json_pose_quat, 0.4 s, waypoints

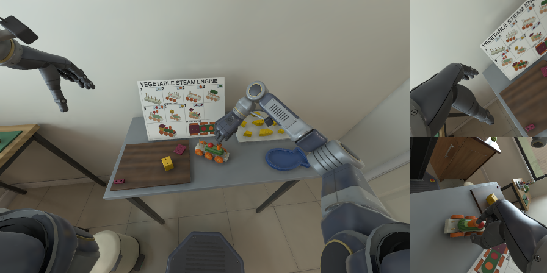R 499 -64 111, 13 12 -98, -62 79 2, 13, tips 15 27 125, 15 67 126, 7 44 74, -10 40 66, -21 39 59. L 451 386 358, 0 0 -100, -100 0 0, 96, tips 15 12 123, 21 -106 124, 4 -106 125, -13 -107 122, -28 -104 102. Base. Camera 110 4 578, 66 2 -75, 3 -100 0
{"right": {"position": [0.499, -0.064, 0.111], "rotation": [0.079, -0.325, 0.942, 0.036], "gripper": 0.013, "thumb": [0.015, 0.027, 0.125], "index": [0.015, 0.067, 0.126], "middle": [0.007, 0.044, 0.074], "ring": [-0.010, 0.040, 0.066], "little": [-0.021, 0.039, 0.059]}, "left": {"position": [0.451, 0.386, 0.358], "rotation": [0.001, 0.707, -0.707, 0.000], "gripper": 0.096, "thumb": [0.015, 0.012, 0.123], "index": [0.021, -0.106, 0.124], "middle": [0.004, -0.106, 0.125], "ring": [-0.013, -0.107, 0.122], "little": [-0.028, -0.104, 0.102]}, "base": [0.000, 0.000, 0.000]}

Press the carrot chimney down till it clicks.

{"right": {"position": [0.501, -0.051, 0.120], "rotation": [0.080, -0.325, 0.942, 0.027], "gripper": 0.000, "thumb": [0.015, 0.036, 0.125], "index": [0.016, 0.058, 0.126], "ring": [-0.010, 0.040, 0.065]}, "left": {"rotation": [0.000, 0.707, -0.707, 0.000]}}
